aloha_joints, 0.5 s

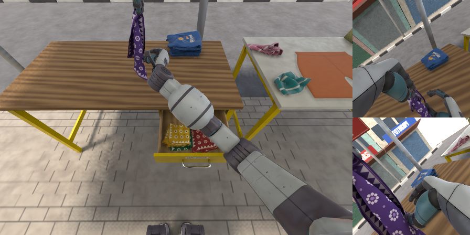R joints 61 8 -47 95 -21 -55 131, 873 144 991, 66 70 -27, 73 -69 -1, 36, tips 21 30 153, 30 86 155, 6 86 154. L joints 126 39 -87 91 68 -79 56, 857 145 1201, 0 0 -100, -100 -5 0, 0, tips 18 -47 154, 28 -63 155, 6 -63 154. Torso joints 461. Base. Head 0 56. Camera 197 0 1407, 56 0 -83, 0 -100 0
[2.201, 0.685, -1.516, 1.595, 1.189, -1.376, 0.986, 0.00, 0.018, -0.047, 0.154, 0.028, -0.063, 0.155, 0.006, -0.063, 0.154, 1.064, 0.146, -0.816, 1.653, -0.374, -0.964, 2.291, 0.30, 0.021, 0.030, 0.153, 0.030, 0.086, 0.155, 0.006, 0.086, 0.154, 0.461, 0.000, 0.000, 0.000, 0.001, 0.976]

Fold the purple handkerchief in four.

[2.201, 0.685, -1.516, 1.596, 1.188, -1.377, 0.987, 0.00, 0.025, -0.078, 0.141, 0.029, -0.042, 0.146, 0.007, -0.055, 0.150, 1.057, 0.140, -0.818, 1.659, -0.382, -0.972, 2.289, 0.30, 0.021, 0.030, 0.153, 0.030, 0.087, 0.155, 0.006, 0.086, 0.154, 0.461, 0.000, 0.000, 0.000, 0.001, 0.975]
